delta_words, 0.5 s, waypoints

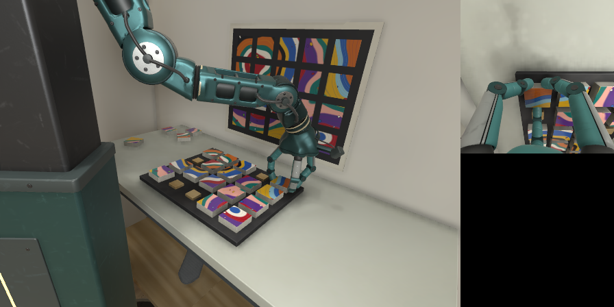R 177 321 546, 0 100 0, -95 0 -32, 41, tips 0 -16 151, 14 8 151, -46 27 153. Base. Camera 1194, 2 41 91, 100 -6 0

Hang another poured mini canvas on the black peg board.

R right 0 tipaway 0 open 25t500490500i510506500m488507500 B500500500
